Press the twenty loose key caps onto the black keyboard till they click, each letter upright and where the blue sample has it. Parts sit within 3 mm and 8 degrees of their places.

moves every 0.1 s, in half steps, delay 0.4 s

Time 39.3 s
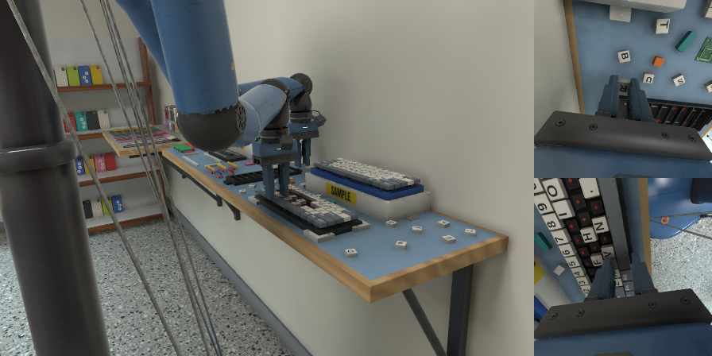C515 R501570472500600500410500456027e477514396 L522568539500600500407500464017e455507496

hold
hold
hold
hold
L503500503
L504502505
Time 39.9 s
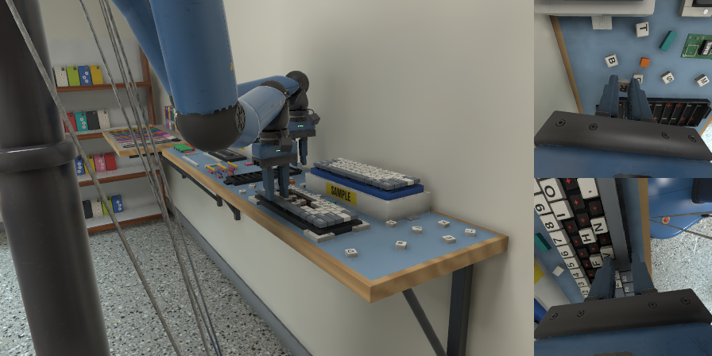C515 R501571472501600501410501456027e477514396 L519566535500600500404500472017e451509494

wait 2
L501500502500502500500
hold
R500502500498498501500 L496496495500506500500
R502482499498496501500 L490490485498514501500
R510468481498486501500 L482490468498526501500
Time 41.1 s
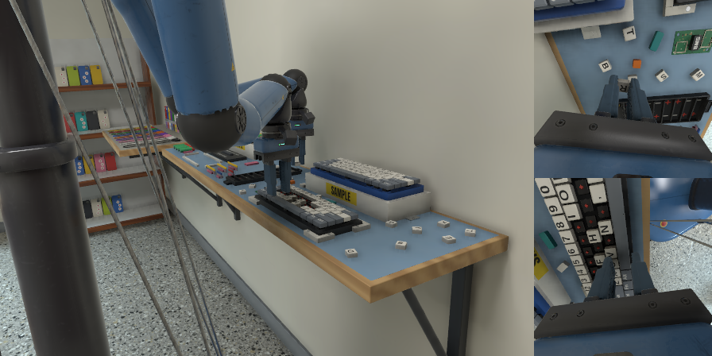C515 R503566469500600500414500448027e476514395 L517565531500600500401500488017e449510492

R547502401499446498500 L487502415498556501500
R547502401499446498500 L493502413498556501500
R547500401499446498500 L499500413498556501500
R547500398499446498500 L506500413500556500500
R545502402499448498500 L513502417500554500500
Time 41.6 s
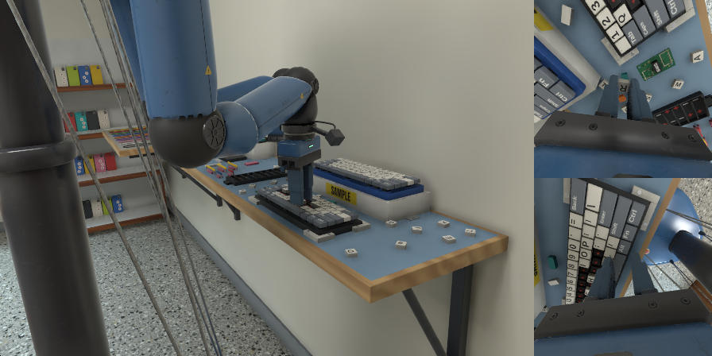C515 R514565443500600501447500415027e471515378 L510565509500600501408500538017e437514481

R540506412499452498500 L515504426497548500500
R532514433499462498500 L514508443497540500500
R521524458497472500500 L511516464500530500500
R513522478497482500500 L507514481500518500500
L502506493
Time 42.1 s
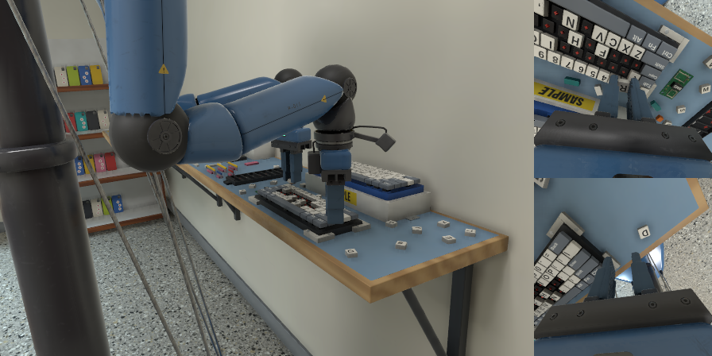C515 R527565416500600501495501400027e461514372 L511565485500600501440499580017e432515477

hold
R500500500
hold
hold
hold
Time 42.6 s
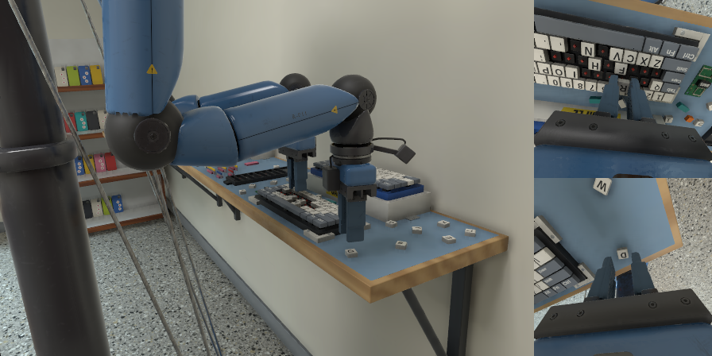C515 R531569408500600500514500401027e459514374 L514568478499600500456499590017e434515476

hold
L499498498
hold
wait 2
R500518500 L502508499
R503536500 L500514497499500498500
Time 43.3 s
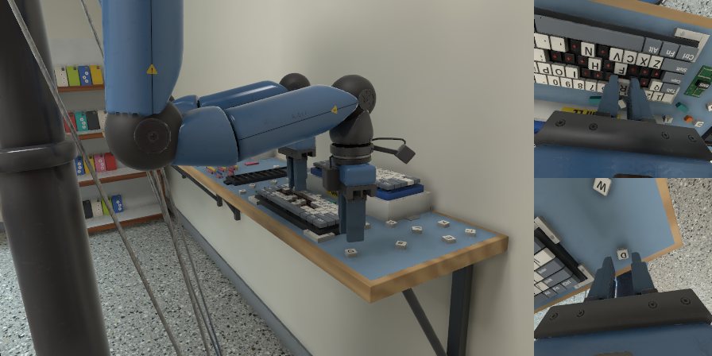C515 R531569408500600500514500401027e459514373 L513567478500600500456499590017e434515476

R503538500 L500514497
R501528502 L500512500
R500516500
hold
hold
hold
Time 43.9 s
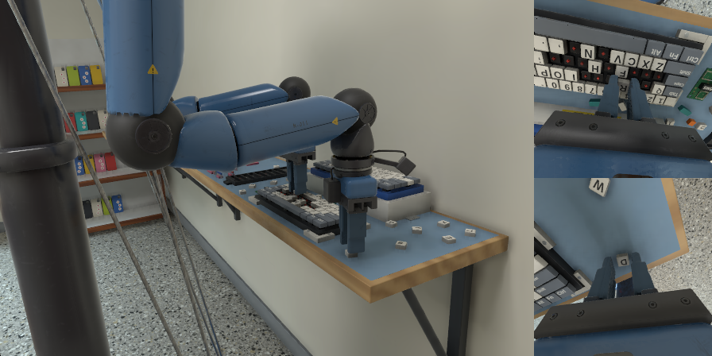C515 R531575408500600500514500401027e459514374 L513570477500600500456500590017e433515476

R500500500500500500487 L499500498500500500510
hold
hold
hold
hold
hold
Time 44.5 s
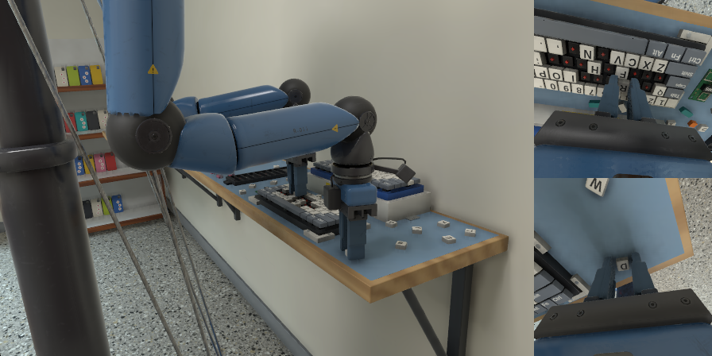C515 R531577408500600500514500401027e459514374 L513571477500600500456500590017e433515476

R500498500500500500496
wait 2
R497482505 L498496504
R495464512502502499500 L497492508
R493462519500508500500 L492492518
R491470526500516500500 L488498523
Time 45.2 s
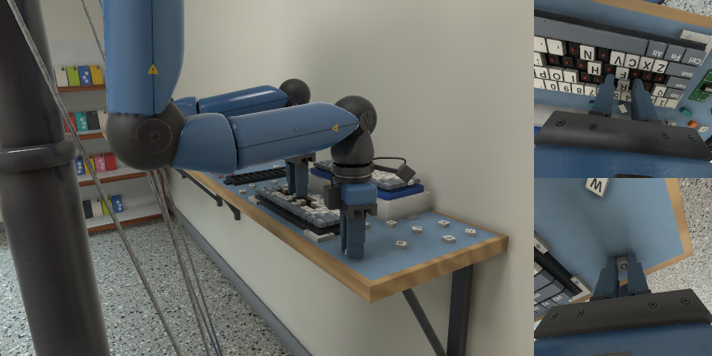C515 R531577408500600500514500401017e459514374 L513571477500600500456500590027e433515476

R492478528500524500500 L492504518
R493486522501526502500 L498508507
R494490518501522502500 L500512500
R496494511500516500500 L502512499
R500498506500508500500 L502512499
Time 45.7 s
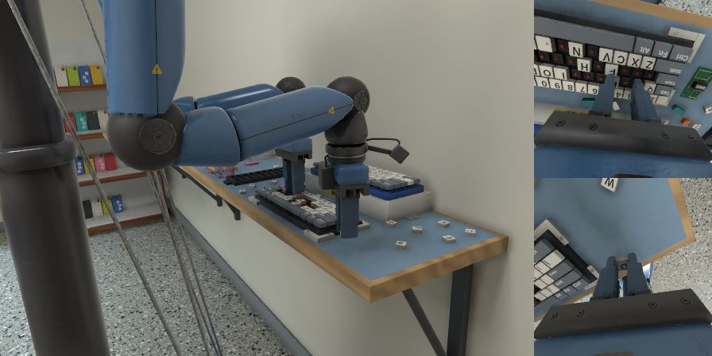C515 R530569413501600500505500400017e460514373 L511570481500600500456500590027e432515476

hold
hold
hold
R501500502
R500496506500508500500 L500504500
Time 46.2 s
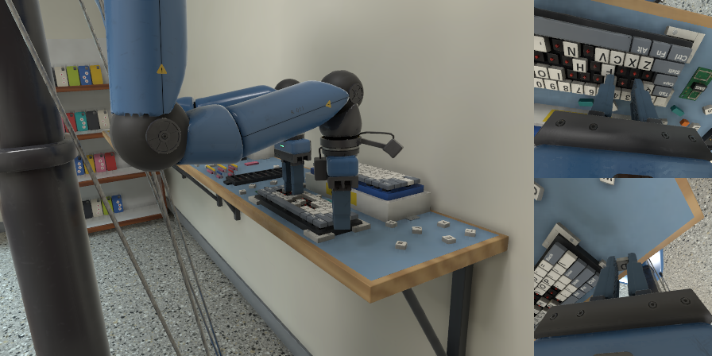C515 R528567416500600500489500401017e461515373 L511571482501600500456500590027e432515477

R499488511500520500500 L500486500498498501500
R494486524500532500500 L500472516498490501500
R487490537500546500500 L498468544500480500500
R484494548500556500500 L494478569500470500500
R480496557500564500500 L491490587500464500500
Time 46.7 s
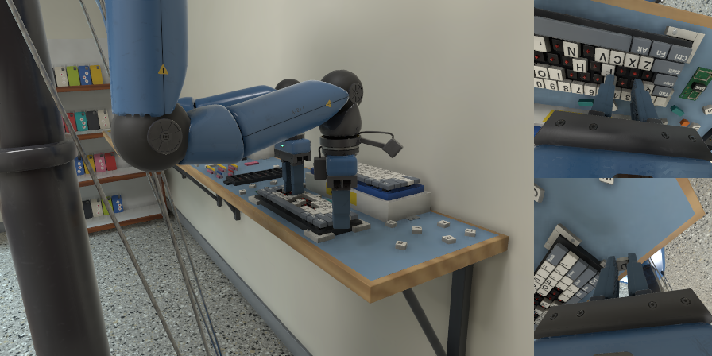C515 R528567417500600500485500401017e461515373 L511570482500600500456500590027e432515477

R479498561501570502500 L492498597501462502500
R480500562501572502500 L493500599501462502500
R480500562501572502500 L493500599502462499500
R479500561500572500500 L493500599502462499500
R480500560500572500500 L493500599501462502500
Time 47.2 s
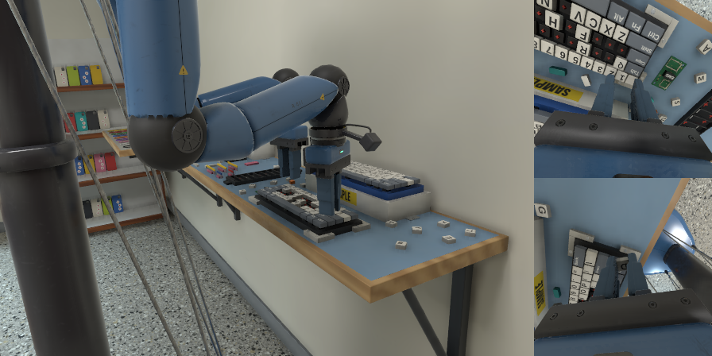C515 R524565429501600500439500421017e466515374 L510565498500600499435501576027e433515478

R482500561501572502500 L493500599501462502500
R480500562501572502500 L492500597503462500500
R480500562500572500500 L492500597503462500500
R479498561500572500500 L495498597500462500500
R479498561500572500500 L495498597500462500500
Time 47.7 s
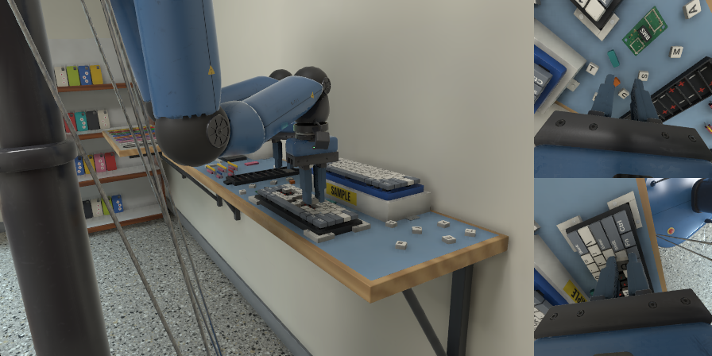C515 R518565446500600500402500478017e472515380 L508565526500600499412500547027e439514485

R482500561501572502500 L492500597500462500500
R482500561503572500500 L492500597503462500500
R482502558502568499500 L494500593503464500500
R482504553500562500500 L493504583500468500500
R486508542500552500500 L494512563500474500500
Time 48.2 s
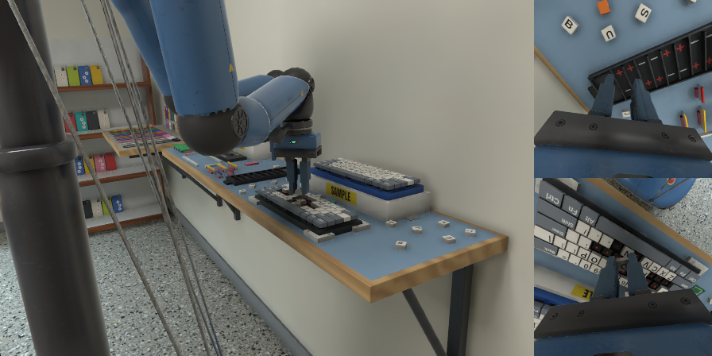C515 R513565463500600499411500545017e477515391 L506565553500600499401500512027e447510497

R491514526500538500500 L497520540502480499500
R496512511501524502500 L499518520503488500500
R497504503 L500508506
R499500498 L500500500
L499500498500500500500
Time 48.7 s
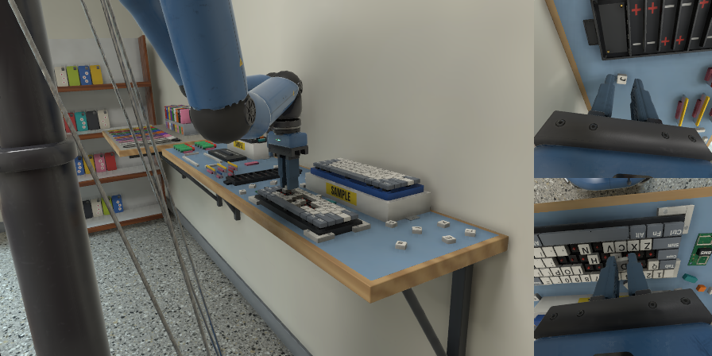C515 R508567477500600499449501586017e480512402 L504567575500600499402500482027e453502513

hold
L500500500
R500504500 L500510500
R498510501 L499526498
R498512501500500497500 L499534498
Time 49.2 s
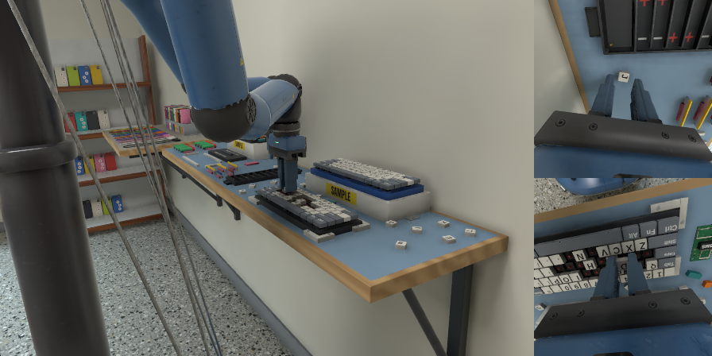C515 R508568478500600500456500590017e480512403 L504569577500600500402500478027e454501515

R498512501 L497532500
R499508498500500500500 L498522501
L500510500
R500500500
hold
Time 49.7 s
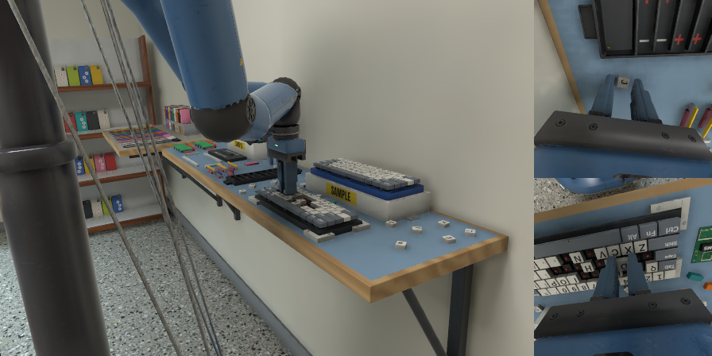C515 R508570479501600500456500590017e480512403 L504575577500600500402500478027e455500515

hold
R500500500500500500510 L500498500500500500487
hold
hold
hold
hold
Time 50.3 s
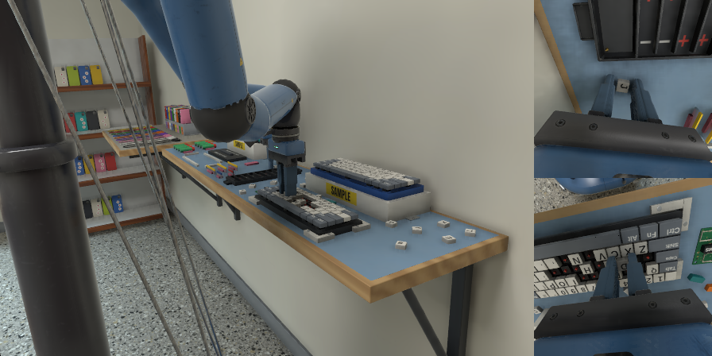C515 R508571479500600500456500590017e480512403 L503577577500600500402500478027e455500516

hold
L500500500500500500496
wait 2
R502494496 L500482494
R503490492 L501466489
R508492482 L502460477500508500500
R512498477 L501464465500516500500
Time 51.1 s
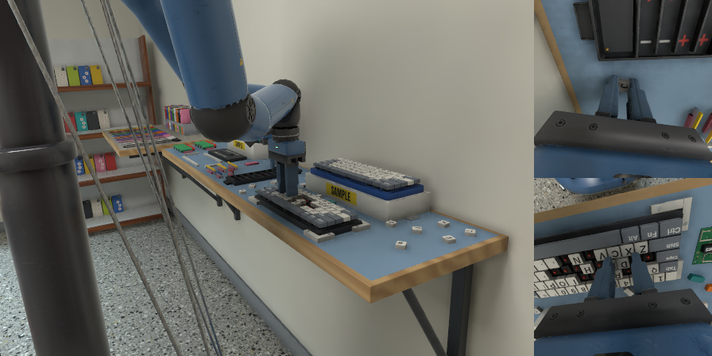C515 R508571479500600500456500590027e480512403 L503577577500600500402500478017e455500516

R508504482 L504474462500522500500
R502510493 L504482465500526500500
R500512500 L503490473499522498500
R500512503 L503494482499516498500
R501512502 L502498490
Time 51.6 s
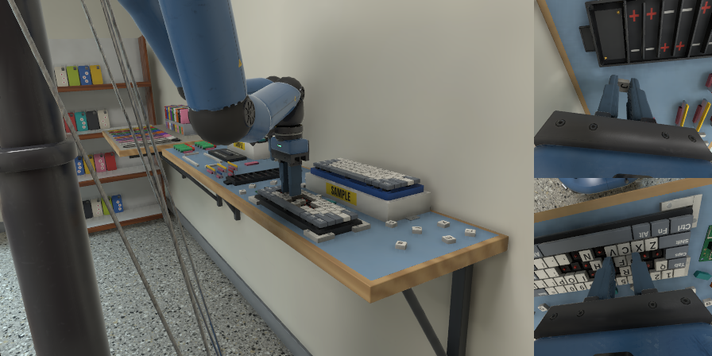C515 R510569475500600500456500590027e480513401 L504569571500600500401500486017e453503511

R500512500
L501502502
hold
hold
hold
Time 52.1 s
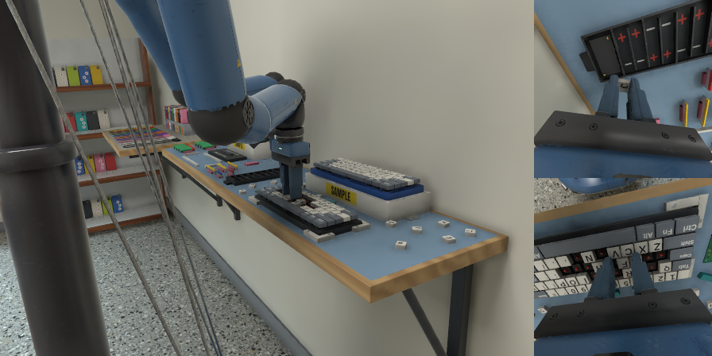C515 R510571474500600500456500590027e480513400 L505566565501600500400501501017e451506506

L501500504
hold
L503502503
hold
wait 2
R500496500 L502494487500512503500
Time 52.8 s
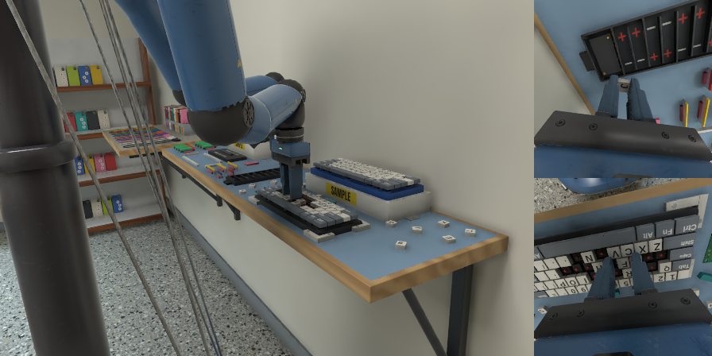C515 R510571474500600500456500590027e480513400 L505566565501600500400501501017e451506506

R503482497 L503488470500526503500
R515470484500502500500 L505490451500538500500
R528470465500504500500 L506496431500548500500
R541482446500504500500 L507498417500558500500
R550492435500506500500 L509498410500564500500
